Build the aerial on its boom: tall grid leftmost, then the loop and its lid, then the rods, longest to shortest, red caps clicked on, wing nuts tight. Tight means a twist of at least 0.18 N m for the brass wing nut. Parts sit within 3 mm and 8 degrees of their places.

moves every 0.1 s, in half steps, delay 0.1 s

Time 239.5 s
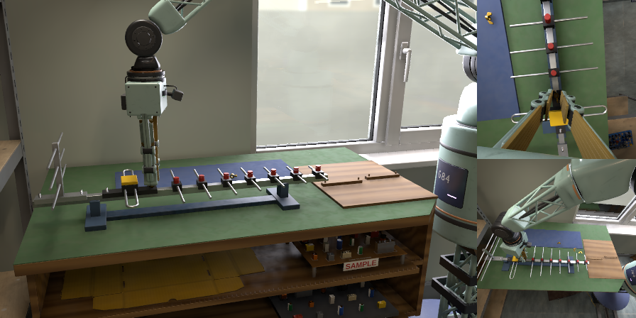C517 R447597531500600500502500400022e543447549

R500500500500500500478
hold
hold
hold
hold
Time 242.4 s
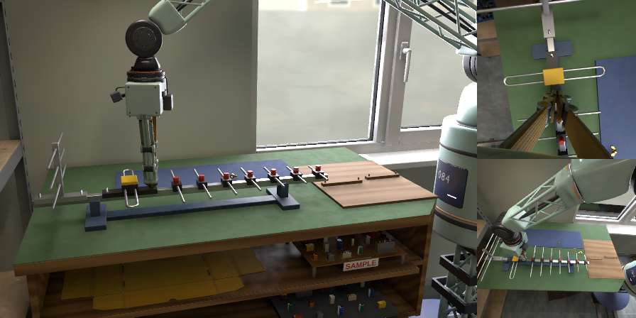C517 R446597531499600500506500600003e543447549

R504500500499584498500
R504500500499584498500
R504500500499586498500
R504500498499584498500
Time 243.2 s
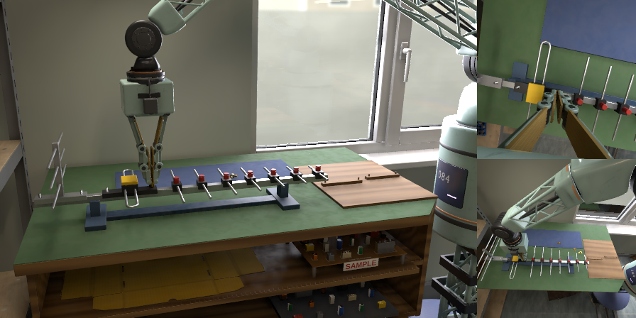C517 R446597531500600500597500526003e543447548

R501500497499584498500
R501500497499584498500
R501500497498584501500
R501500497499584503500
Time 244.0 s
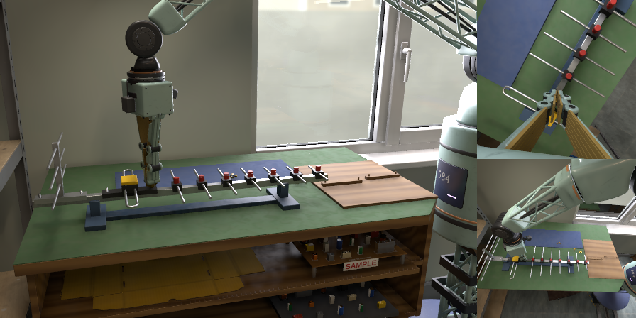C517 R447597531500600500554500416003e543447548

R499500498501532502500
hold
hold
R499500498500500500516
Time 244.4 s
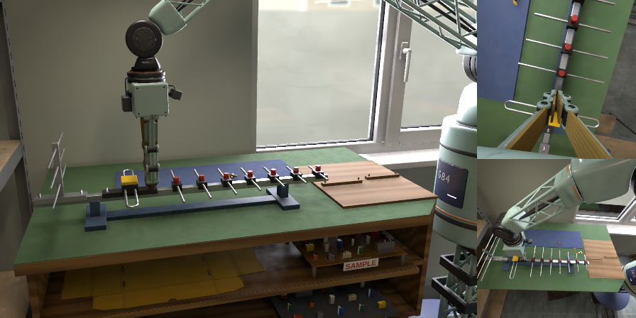C517 R447597531500600500534500406003e543447548

hold
hold
hold
hold
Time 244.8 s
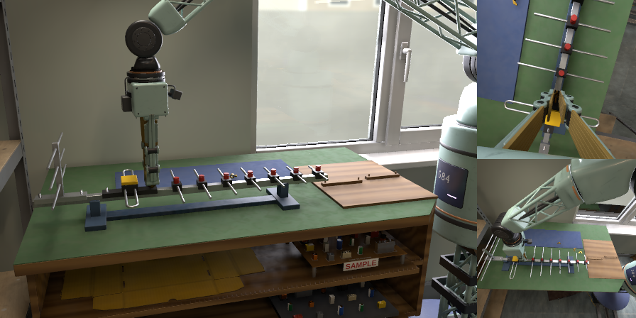C517 R446597530500600500534500406021e543447548

hold
R501498502
R501488502
R500480500500494500500
R500480500500464500500
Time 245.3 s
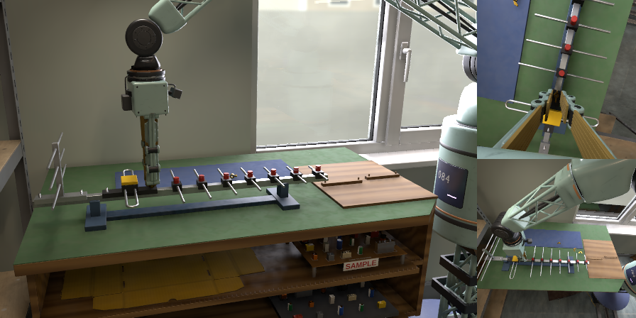C517 R447596531500600500535500406022e543447548

R500488500500434500500
R500496500500418500500
R500500500500414500500
R500502500499414498500
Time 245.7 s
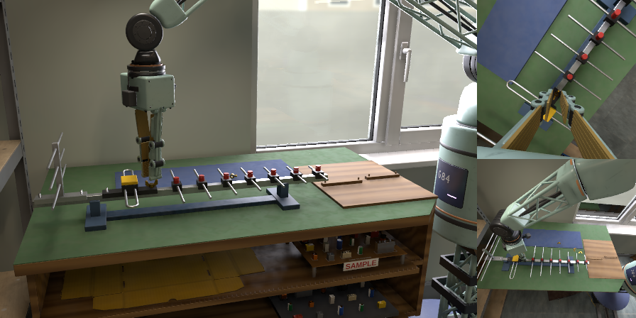C517 R447594531500600500574501433022e544445548

R500500500499416498500
R500500500500416500500
R500500500500416500500
R500500500500416500500
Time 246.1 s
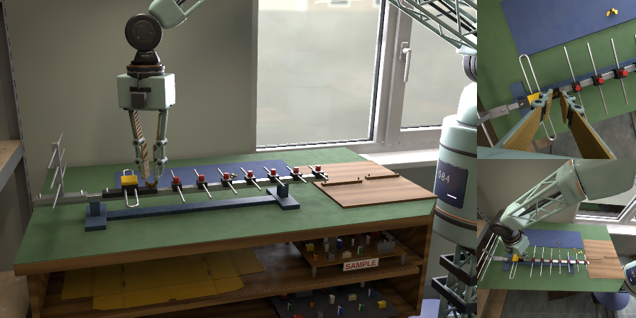C517 R447594531500600500599500489022e544445549

R500500500500416500500
R500500500500416500500
R500500500500414500500
R500502500500414500500
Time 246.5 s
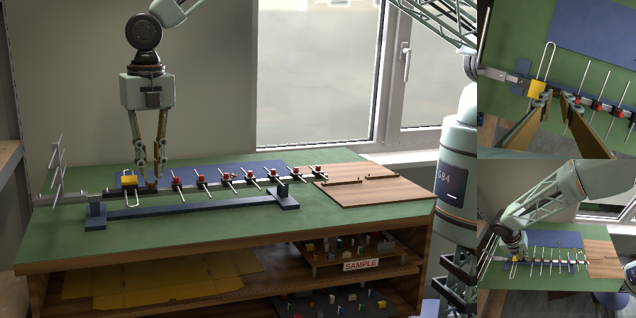C517 R446594531500600500587500549022e544445549

R500500500500416500500
R500498500500416500500
R500500500500416500500
R500500500500416500500
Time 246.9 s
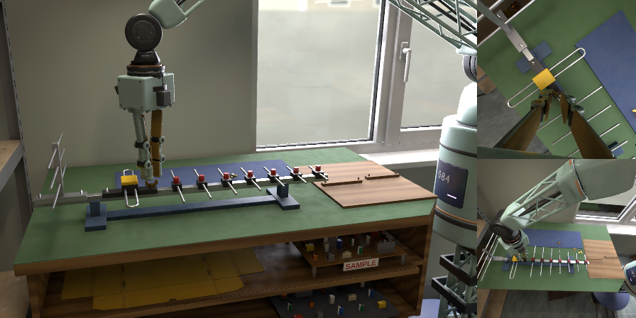C517 R447594531500600500541500591022e544445549

R500500500500416500500
R500500500500416500500
R500500500500416500500
R500502500500414500500
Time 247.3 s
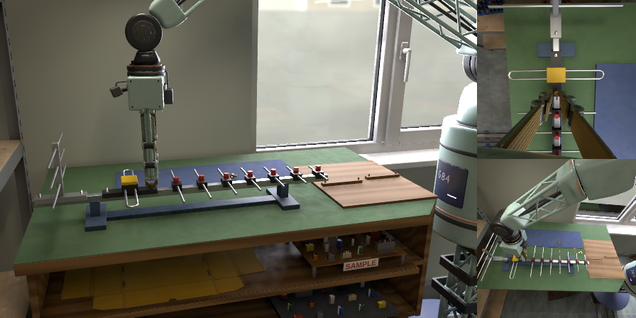C517 R447594531500600500480500598022e544445549

R500502500500414500500
R500500500500416500500
R500498500500416500500
R500500500500416500500
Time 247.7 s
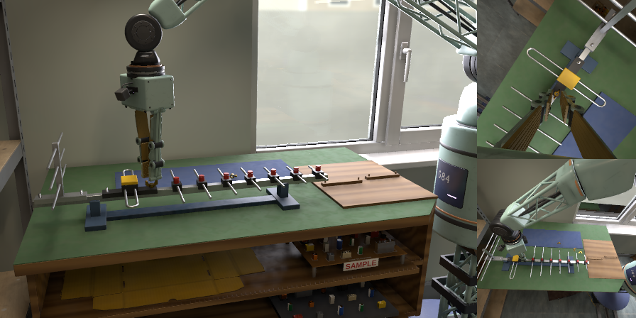C517 R446594531500600500432500573022e544445549

R500500500500416500500
R500500500500416500500
R500500500500414500500
R500500500500414500500
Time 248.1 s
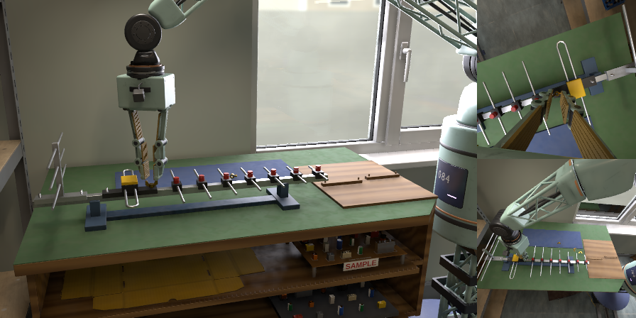C517 R446594531500600500402500520022e544445549

R500502500500416500500
R500500500500416500500
R500500500500416500500
R500500500500416500500
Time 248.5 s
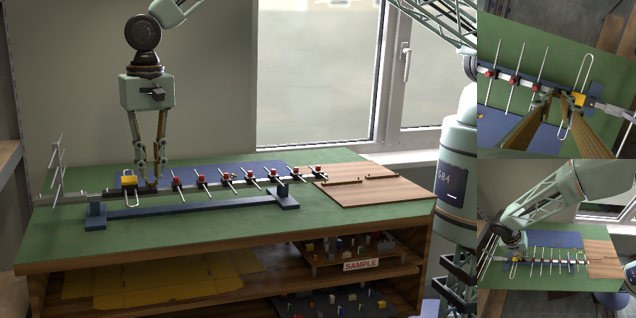C517 R446594531500600500409500458022e544446549

R500500500500416500500
R500500500500416500500
R500500500500416500500
R500500500498414501500
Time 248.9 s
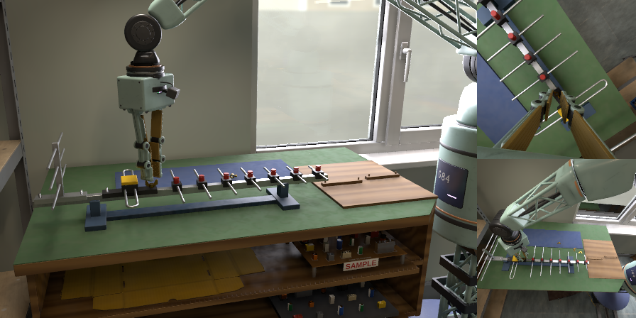C517 R446594531500600500458500409022e544446548

R500502500498420501500
R500506500500450500500
R500512500
R500516500
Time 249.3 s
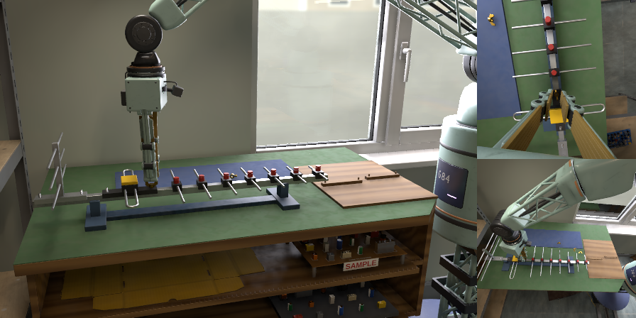C517 R447595531500600500502500400022e544446549

R500514500
hold
hold
R500500500
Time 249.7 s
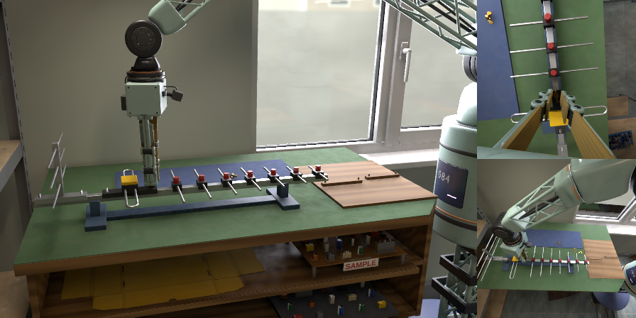C517 R447597531500600500502500400022e543447548

hold
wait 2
R500500500500500500478
hold
hold
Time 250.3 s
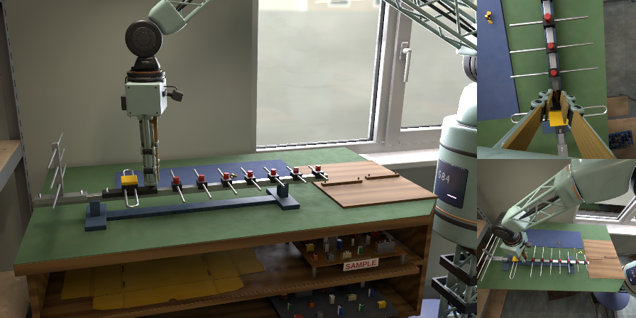C517 R446597531500600500502500400022e543447548

hold
hold
hold
R500500500500518500500
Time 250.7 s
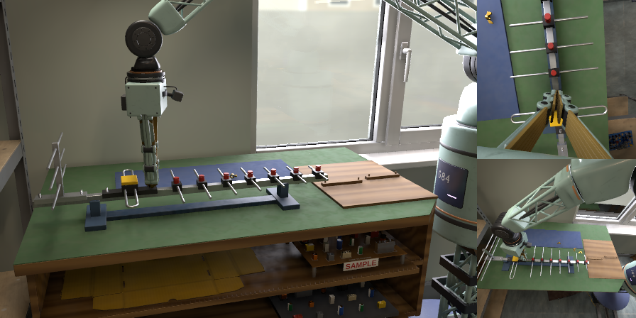C517 R447597531500600500502500400003e543447548

R500500500500552500500
R500500500500576500500
R500500500500584500500
R500500500500584500500
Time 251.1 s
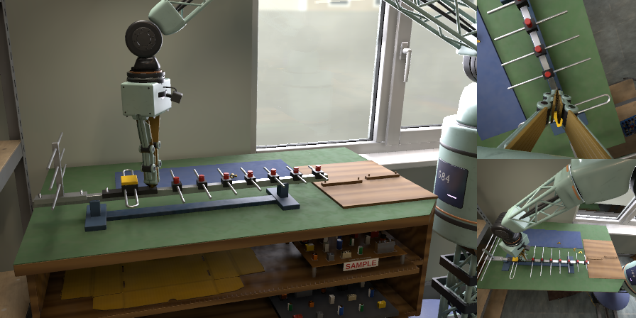C517 R447597530500600500470500404003e543447548

R500500500500584500500
R501500502500584500500
R501500502500586500500
R501500502500586500500
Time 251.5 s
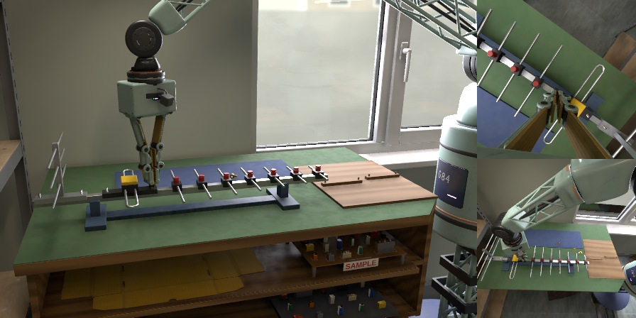C517 R446597530500600500420500440003e543447548

R501500502500584500500
R501500502500584500500
R501500502500584500500
R501500502499584498500
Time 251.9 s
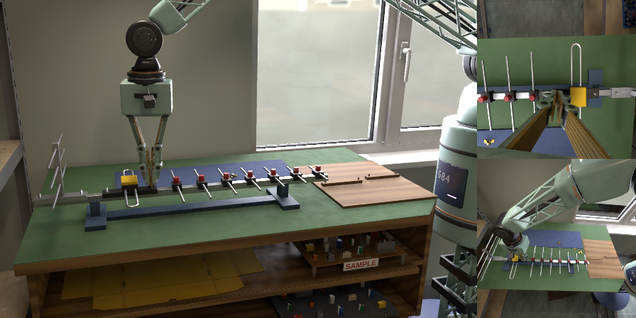C517 R446597530499600500400499498003e543447548

R502500504499584498500
R502500504500586500500
R503500503500586500500
R503500503500584500500
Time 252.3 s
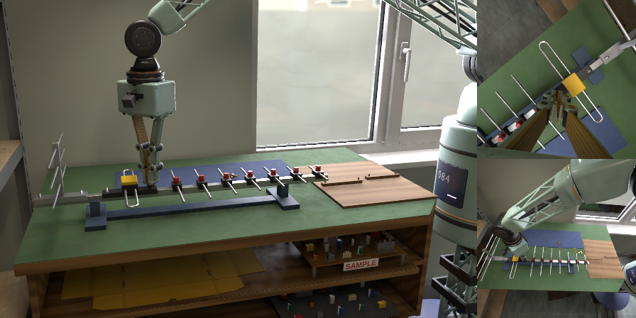C517 R446597530500600500418500557003e543447548

R503500503499584498500
R503500503500584500500
R503500503500586500500
R504500500500586500500
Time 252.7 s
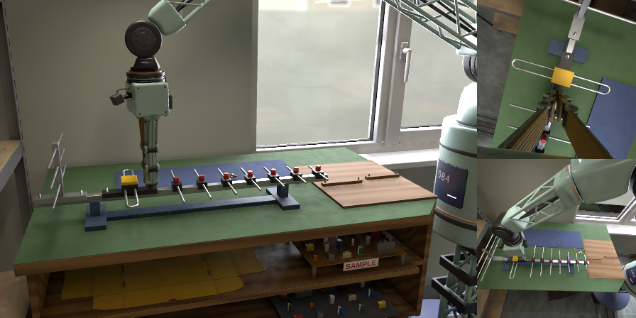C517 R446598530500600500467500594003e543447548

R504500500500584500500
R504500500500584500500
R504500500500584500500
R504500500499584498500
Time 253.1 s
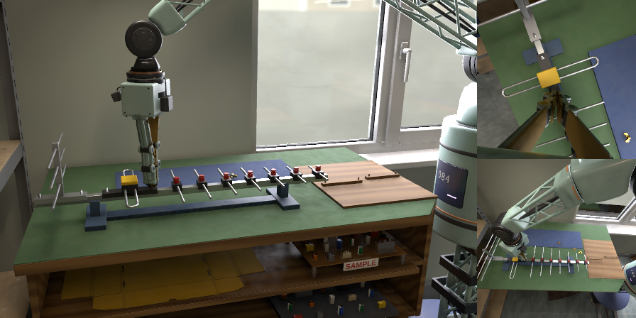C517 R446598531500600500521500598003e543447548

R504500500500586500500
R504500500500586500500
R504500498499584498500
R504500498499584498500
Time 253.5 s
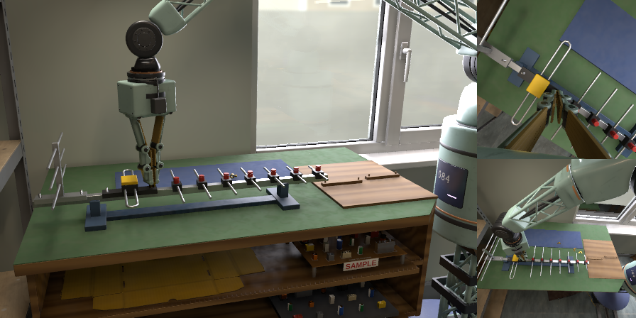C517 R446598531499600500580500560003e543447548

R504500498500584500500
R502500499498584501500
R502500499499584498500
R501500497499586498500
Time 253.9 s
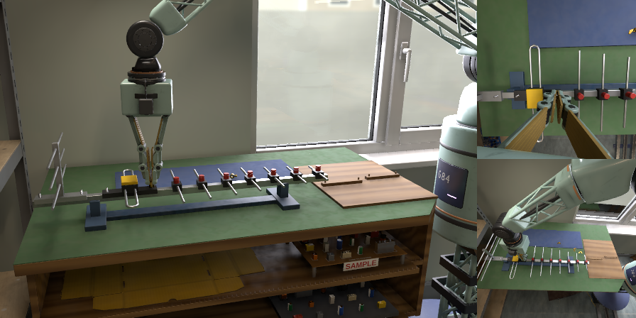C517 R446598531499600500600501503003e543447548

R501500497498586501500
R501500497499584503500
R501500497498584501500
R499500498497586499500
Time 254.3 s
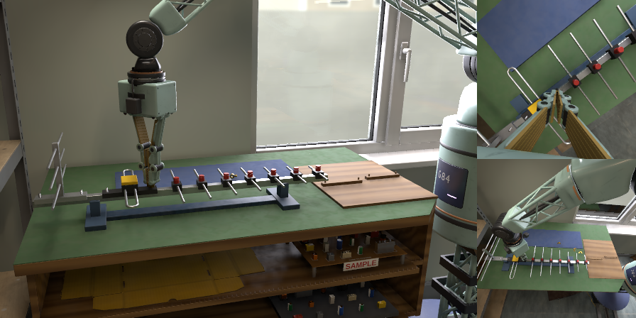C517 R446598531500600501587501450003e543447548

R499500498497586499500
R499500498498566501500
R499500498501532502500
hold
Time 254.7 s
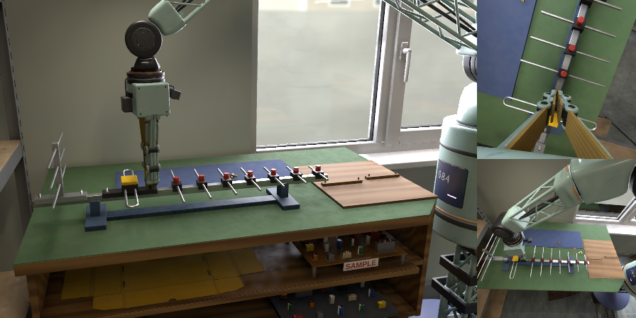C517 R447598531500600500538500407003e543447548

hold
R500500500498500501516
hold
hold
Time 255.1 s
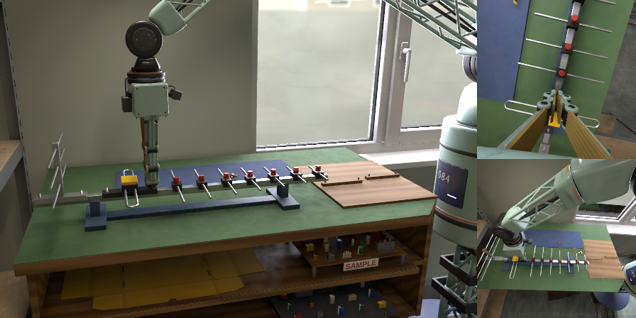C517 R447598531500600500534500406005e543447548

R500500500500498500500
R500498500
R500490500
R500480500500494500500
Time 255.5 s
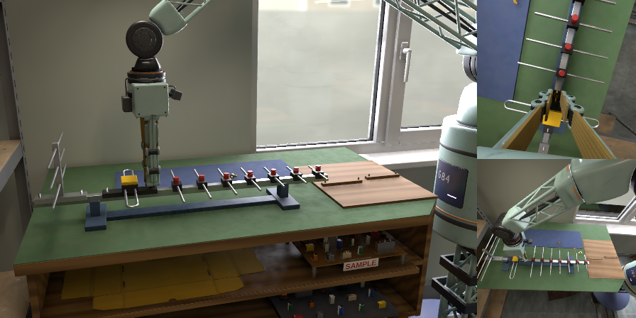C517 R447598531500600500535500406022e543447548

R500480500500466500500
R500488500500434500500
R500496500500418500500
R500498500500414500500
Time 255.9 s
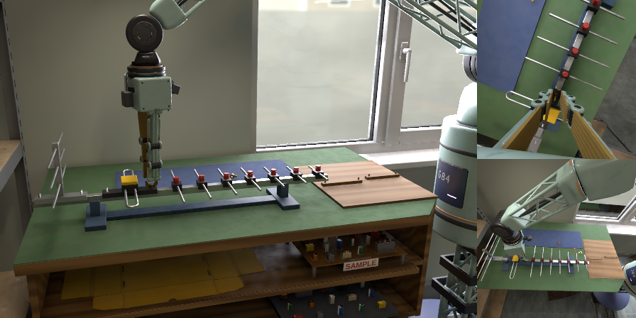C517 R447594531500600500556500417022e544445548

R498500501500414500500
R500502500499416498500
R500500500500416500500
R500500500500414500500
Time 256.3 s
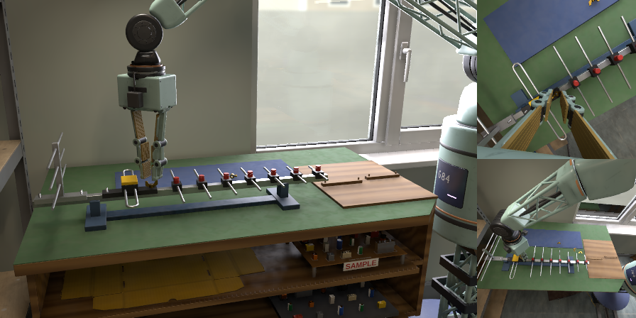C517 R446594531500600500591500459022e544445549

R500498500500416500500
R500502500500416500500
R500502500500416500500
R500500500500416500500
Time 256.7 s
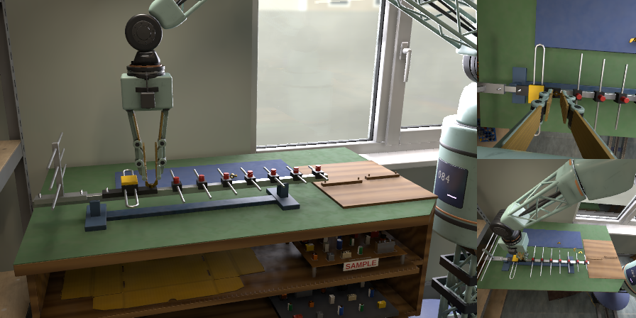C517 R446594531500600500596500528022e544445549

R500500500500416500500
R500500500500414500500
R500500500500414500500
R500500500500416500500
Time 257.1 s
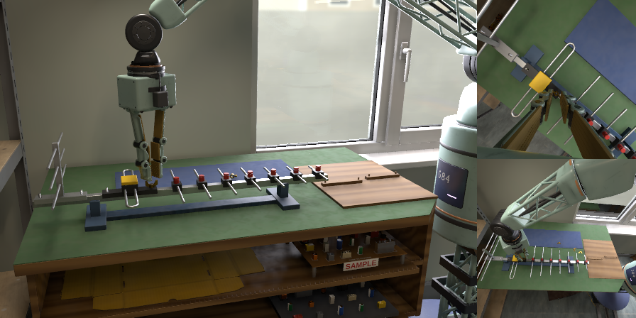C517 R447594531500600500561500579022e544445549

R500500500500416500500
R500500500501416502500
R500500500501416502500
R500498500500416500500
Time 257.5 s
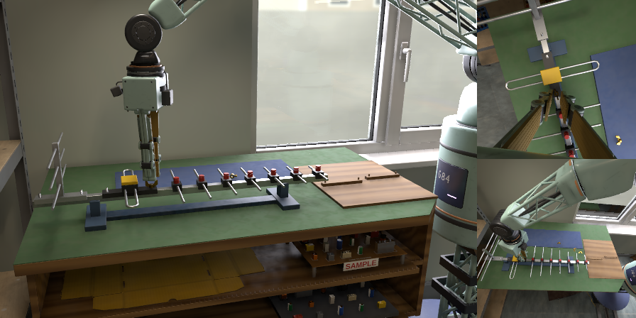C517 R446594531500600500503500600022e544445549

R500500500502416499500
R500502500502416499500
R499500498500414500500
R500500500500414500500
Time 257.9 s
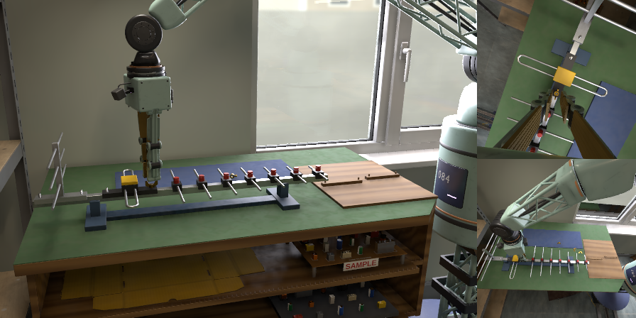C517 R447594531500600500444500583022e544445548

R500502500500416500500
R500500500500416500500
R500500500500416500500
R500500500500416500500
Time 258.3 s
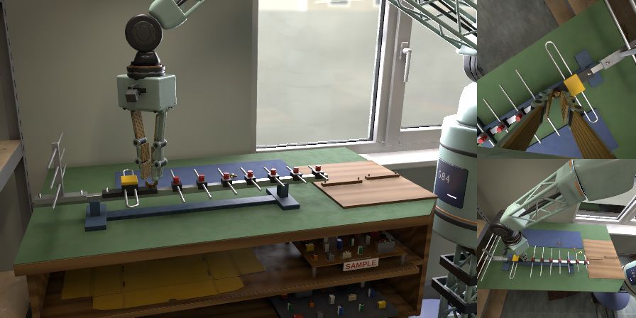C517 R446594531500600500406500534022e544445548

R500498500500416500500
R500500500500416500500
R500500500500416500500
R500500500500416500500
